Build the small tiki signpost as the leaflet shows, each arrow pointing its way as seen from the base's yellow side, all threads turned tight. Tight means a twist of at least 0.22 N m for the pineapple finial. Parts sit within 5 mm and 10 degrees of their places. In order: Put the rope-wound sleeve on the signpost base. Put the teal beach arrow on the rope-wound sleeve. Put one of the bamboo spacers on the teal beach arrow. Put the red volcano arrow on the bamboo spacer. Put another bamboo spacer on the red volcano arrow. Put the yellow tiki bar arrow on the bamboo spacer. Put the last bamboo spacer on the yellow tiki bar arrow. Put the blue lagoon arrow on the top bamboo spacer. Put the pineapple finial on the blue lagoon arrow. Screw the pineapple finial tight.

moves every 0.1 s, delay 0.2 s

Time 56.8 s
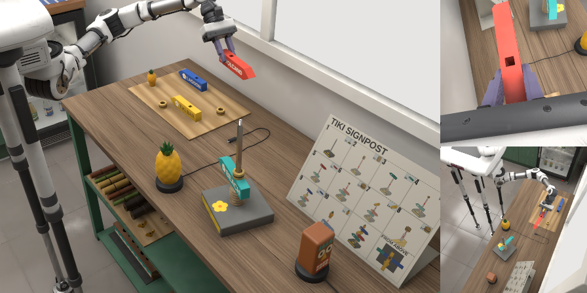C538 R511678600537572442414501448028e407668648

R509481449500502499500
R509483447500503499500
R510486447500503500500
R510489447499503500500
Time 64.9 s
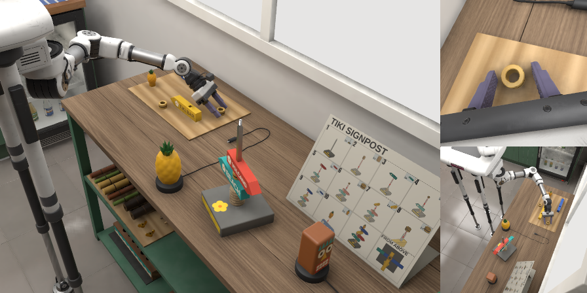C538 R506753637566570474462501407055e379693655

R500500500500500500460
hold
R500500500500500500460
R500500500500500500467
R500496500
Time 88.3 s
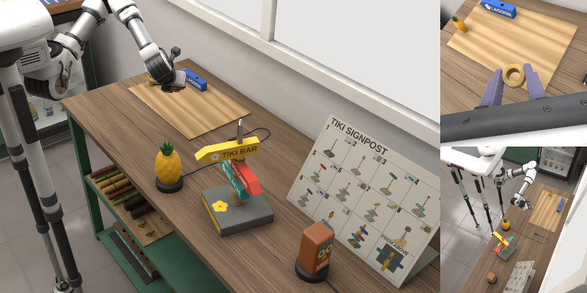C538 R466707605518569570597499476032e408640637

R520480457500519500500
R520480457500519500500e520503488
R520480457500519500500e522512491
R519481457499519500500e520507488
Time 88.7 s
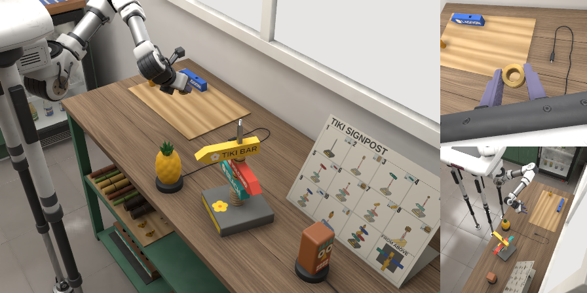C538 R475698586537569562586500449032e416636630

R519480457500519500500e516498485
R519480456500519500500
R519480456500519500500e515499484
R519480456500519499500e521511487
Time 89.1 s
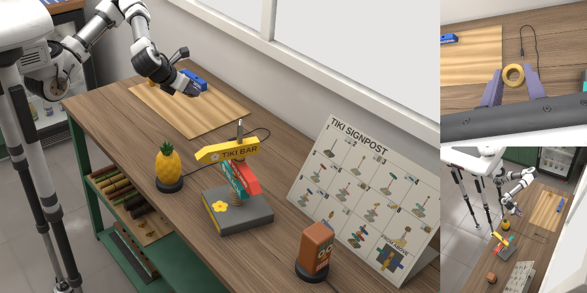C538 R483689567553569549568500427032e425638625

R519480456499519499500e521513487
R518480456499519500500e516505485
R518480455500520500500
R518480455500520499500e517508483
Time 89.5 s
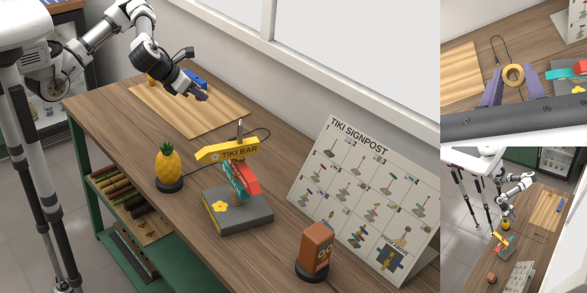C538 R491680548565569532545500411032e433641618

R517480455500519499500e521516482
R517481456500519500500e518511481
R517480455500519500500e513503480
R516480458499518499500
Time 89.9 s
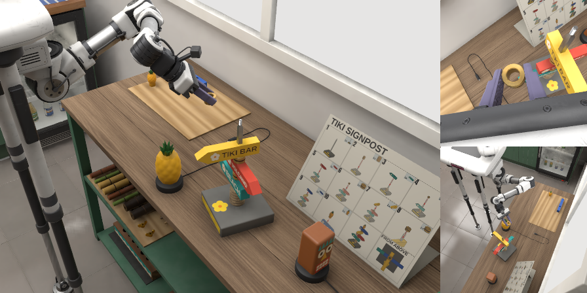C538 R499671528571569512517500401032e441644610

R510488474499511499500
hold
hold
R500500501500500500500
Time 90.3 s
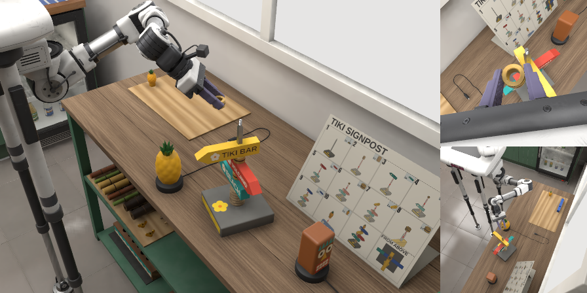C538 R504665514572569497496500400032e445645602

R500500500
R503501498
R518502490e514516486
R533504482e519520476
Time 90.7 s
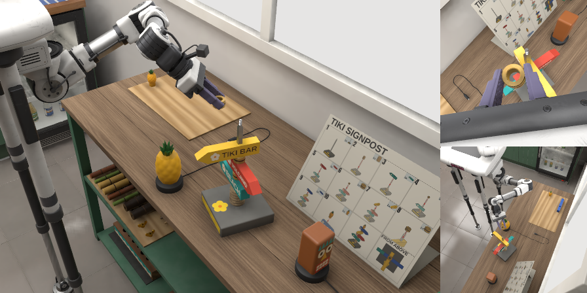C538 R504665514573569497496500400032e445645602

R534507482e514512476
R526506486
R513508493
R504513498
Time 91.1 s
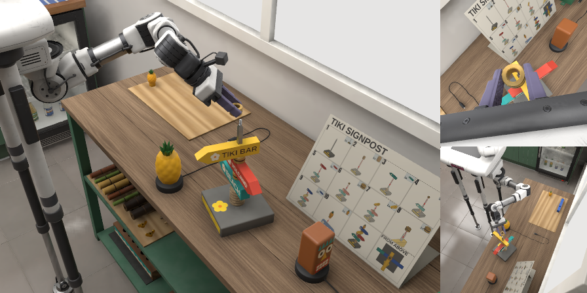C538 R517666507572569497496500400032e451650594

R500519500
R500524500
R500532500
R500538500
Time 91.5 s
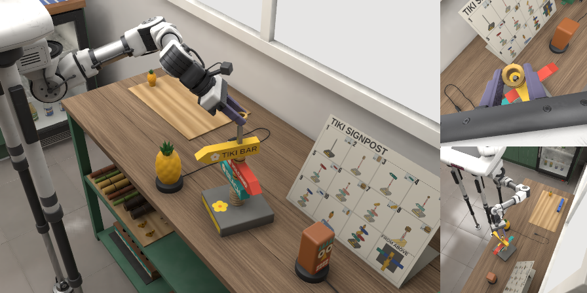C538 R519673506573569497496499400032e453653592

R500533500
R500524500
R499513500
hold
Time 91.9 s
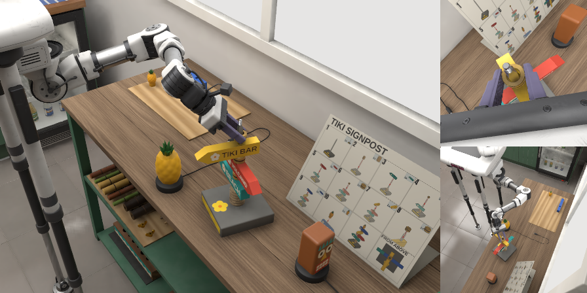C538 R519686506573569497496499400032e454660594

hold
R500502500500501501523
hold
hold
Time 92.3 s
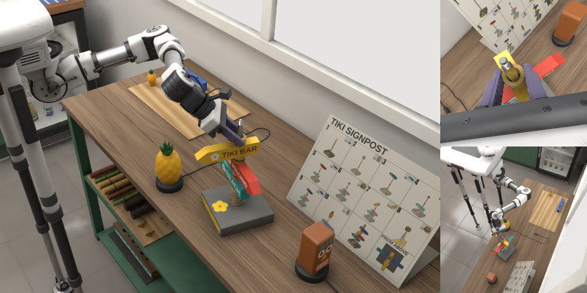C538 R519689506573568497496499400032e454661594

hold
hold
hold
R497497500
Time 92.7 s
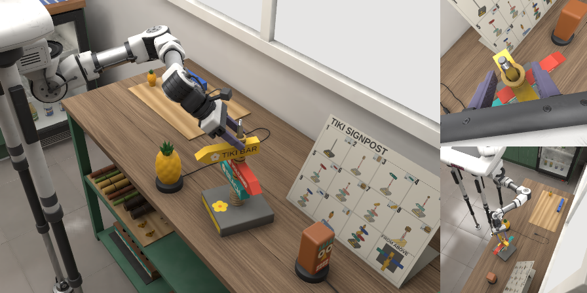C538 R519690506572569496495499400055e454662595

R482485501500499500500
R466474505500498499500
R463478518500494499500
R470490533500489500500
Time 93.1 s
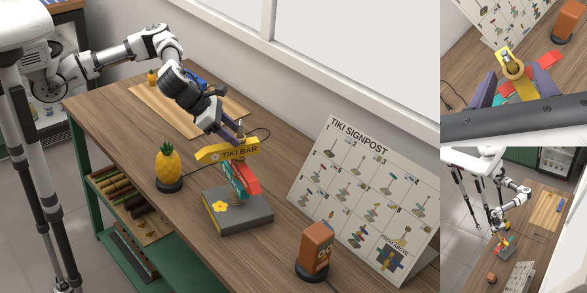C538 R516687506572569496496499400055e453660595

R482505546500484500500
R491515552500481500495
R495518554501481500500
R496518555501481500500e485498524
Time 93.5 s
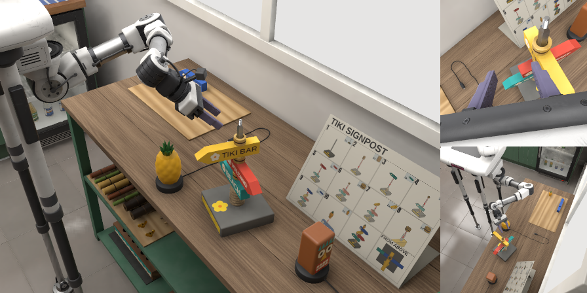C538 R503682519573568507511499401055e449655603

R496518555500480500500e482491523
R495518554500480499500e483494522
R494519553501481499500
R494519553501481500500e483496519
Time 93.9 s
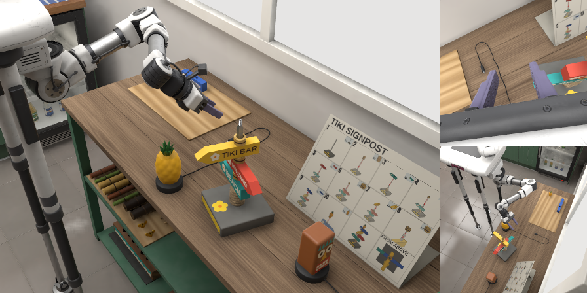C538 R501691546567568530542499409050e442654614

R494518554501481500500e480489518
R494517554501480500500e483495517
R494518553501480500500
R494518552501481500500
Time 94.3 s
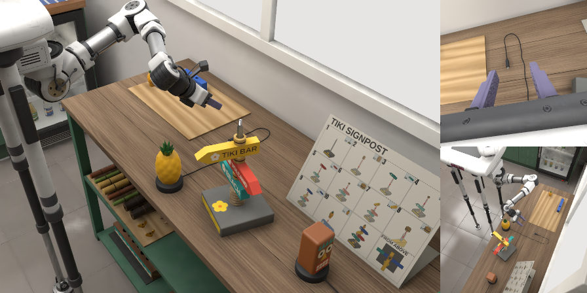C538 R498699570556566549566499425050e434652623

R494518552500481500500
R493517552501481500500e484494511
R493517552501481499500e484490509
R493517551501481499500
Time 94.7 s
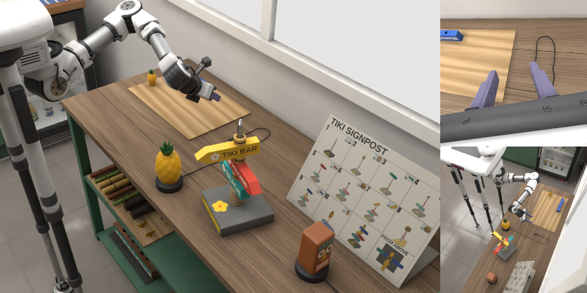C538 R495707593539566563585499448050e428655631

R493518551501481500500
R493518551501481500500
R492518551500481500500e491502507
R492518550501482500500e492495504
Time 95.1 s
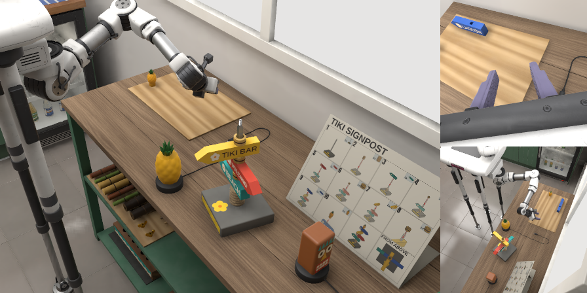C538 R492715616520565573597499475050e422655636

R492517550501482500500
R493517549501481500500
R493518550501481500500
R492518549501481500500e501509502
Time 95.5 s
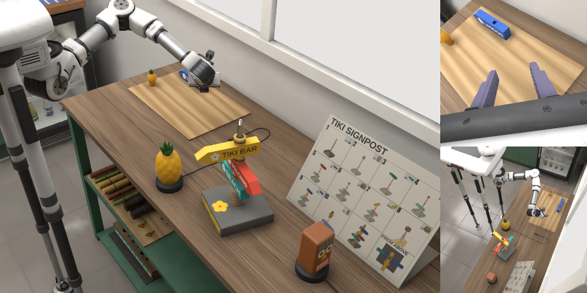C538 R489723638498565576600499503050e418656639

R492517549500481500500e504505499
R494516549501482500500e505510499
R493517548501482500500
R493518547501482500500
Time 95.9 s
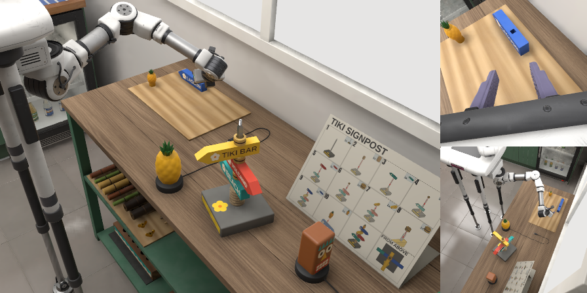C538 R486730660476564573595499532050e419661640

R494518548501482500500
R494517545501483500500
R496510527500490500500
R499503508500497500500
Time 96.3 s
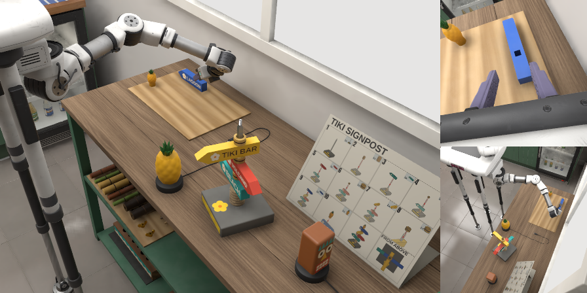C538 R483738681456564564582498558050e423671639

hold
hold
R497515504
R494529508
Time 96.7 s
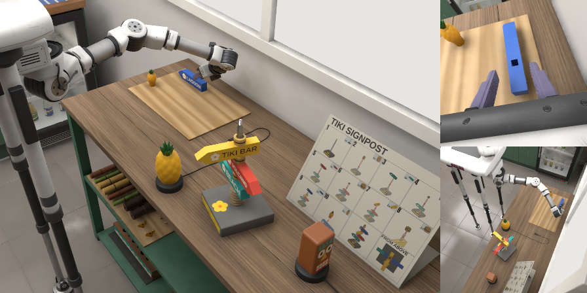C538 R482739686453564561578498562050e426675638

R494531509
R495523507501501500500
R497512503
R499503501
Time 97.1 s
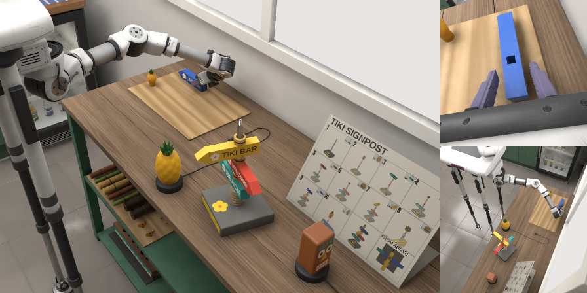C538 R480750689453564561578498562050e425681638

hold
R500500500500500500460
R500500500500500500460
R500500500500500500460
hold
R501500500500500500460
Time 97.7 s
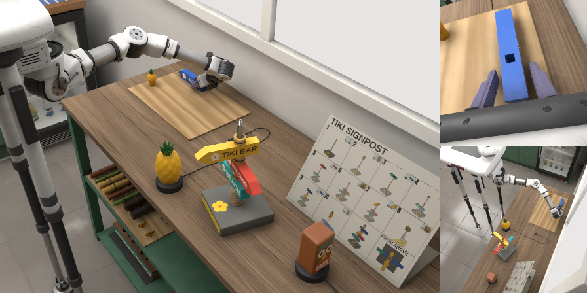C538 R479752690453563562579498562050e425682638

R500500500500500500471
R500496500
R500477499
R501456498500501499500
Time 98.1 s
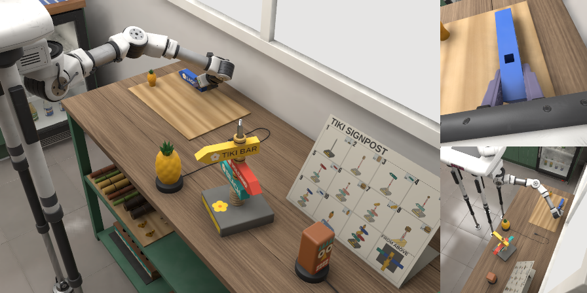C538 R479752690453563562579498562028e425682638

R503447491500506500500
R505450484500510500500
R509459477500514500500
R510469473500517501500
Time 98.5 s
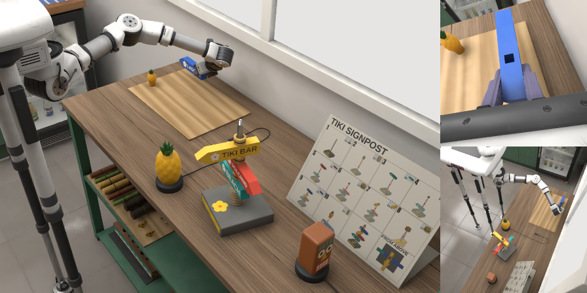C538 R480734687458563565583497556028e421672640

R511478471500519501500
R511483470500519500500
R508487467500518500500
R504488464500518500500
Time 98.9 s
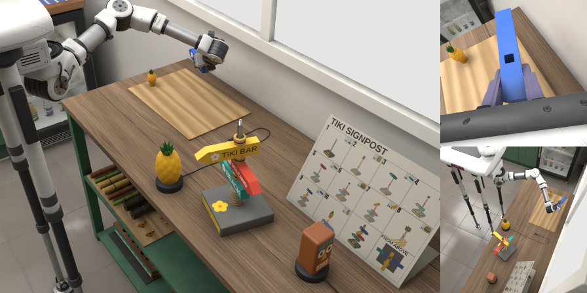C538 R485721674476563574595498533028e415658641

R502488463500519500500
R500488462500519501500e486489503
R500488462500518501500e486498506
R500489463499518501500e488498505
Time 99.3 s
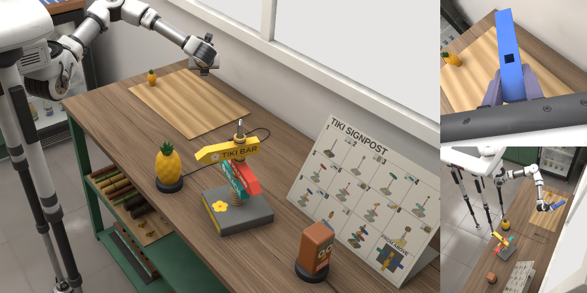C538 R486716658498562578600498504028e410649641

R501489464499518501500e488502506
R501487464500518500500e489503506
R501488464500518500500e490502505
R501488465500519500500e490507507
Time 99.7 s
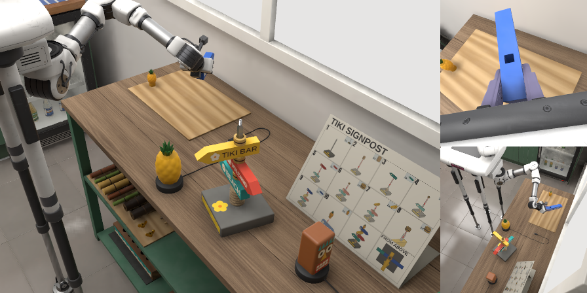C538 R486711642519563575597499476028e404648643

R501488466500519500500e491506506
R501488467500519500500e492501503
R502488466500519500500e493508505
R502489467500518500500e494512506
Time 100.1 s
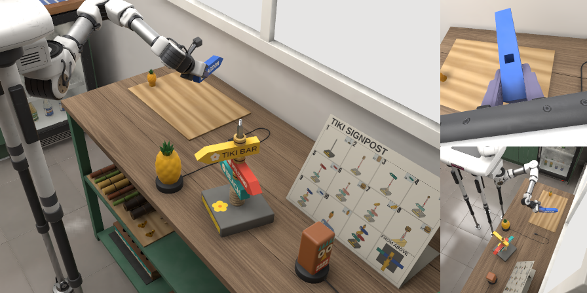C538 R487706626539563567586500450028e399650646

R503489468500518500500e495506504
R504487468500519499500
R504487468500519499500
R505488469500519500500
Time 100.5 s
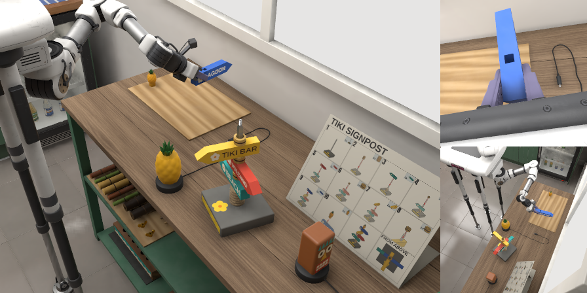C538 R488701612557563553569500427028e397653648

R506488470500519500500
R507488470500519500500
R507488469500519500500
R508488469500519500500
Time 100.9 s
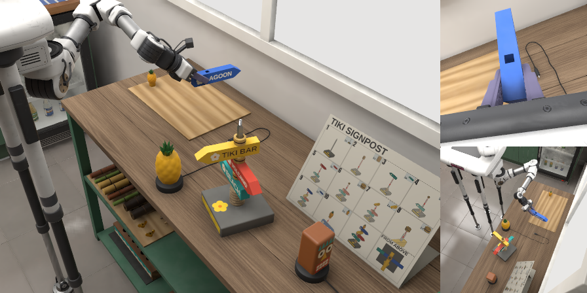C538 R490695598570563535545500411028e395653648

R509488470500519499500
R510487470500519499500
R511487470500519500500
R511488470499519500500
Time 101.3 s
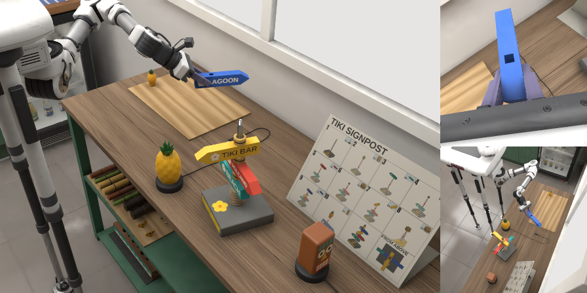C538 R494690584577562514517501402028e395654649

R512488470499519500500
R513487470500519500500e512501496
R514487469500519499500e515502495
R515488469500519499500e518504494
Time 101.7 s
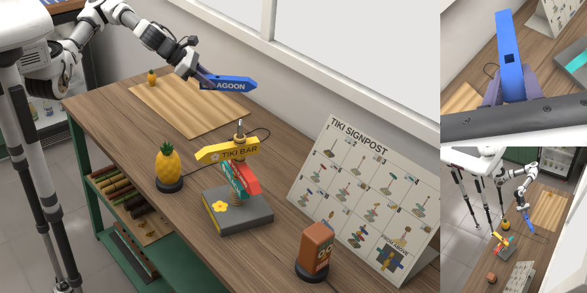C538 R499685571577563491488500401028e399656648

R515488469500519500500
R515487468499519500500
R516487467499519499500
R517487468500519499500
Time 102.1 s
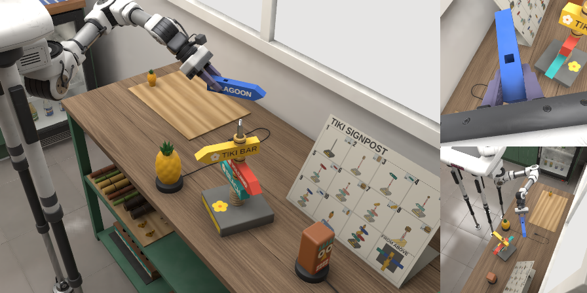C538 R505679557572563469460500408028e407657645

R517487467500518500500
R517488466500518500500
R517488466500519499500
R518488466500519499500
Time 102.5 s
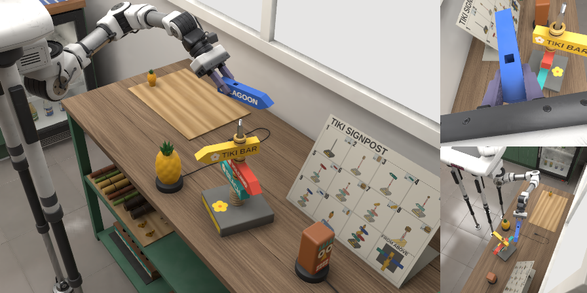C538 R513673543560562450436500423028e419660639

R518487465500519500500
R518487465500519500500
R518488465500518499500
R517488467499517499500
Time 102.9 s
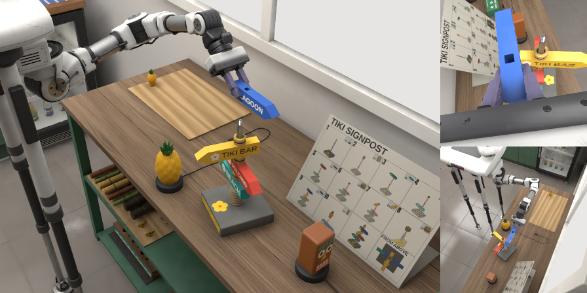C538 R521667527543562435417500445028e435664627

R510492479499511499500
hold
R499499500500500500500
hold
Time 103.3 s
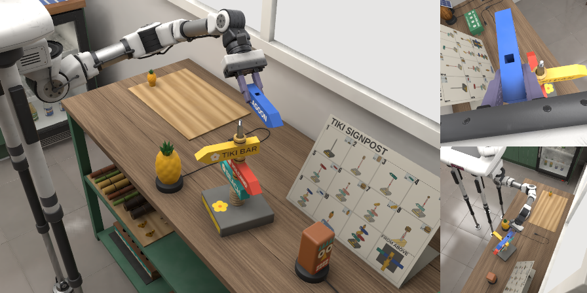C538 R527663516530562427407501462028e447666612

hold
R487502490
R474503481
R474504481
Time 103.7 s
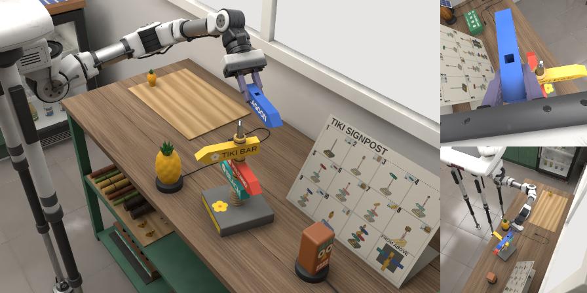C538 R526663516530562427407501462028e447666612

R481505486499499500500
R490509493
R497512498
R500515500
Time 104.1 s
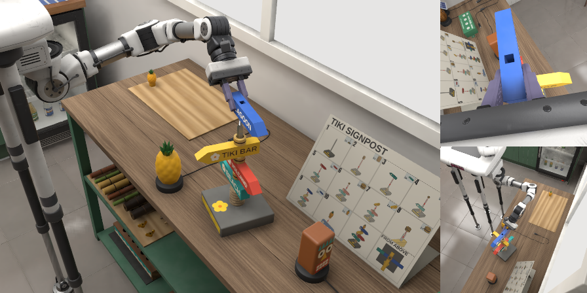C538 R516666508531562427408501462028e445665615

R500519500
R500525500
R500528501
R500524500
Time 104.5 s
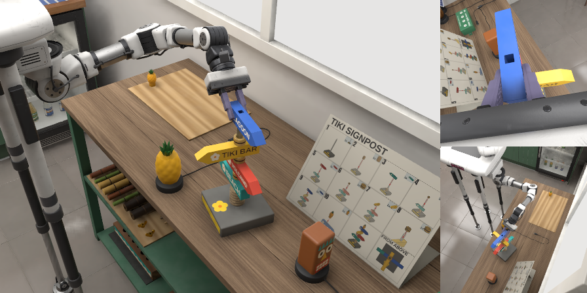C538 R516673508531561427408500462028e445669616

R500516500
R500508500
hold
hold
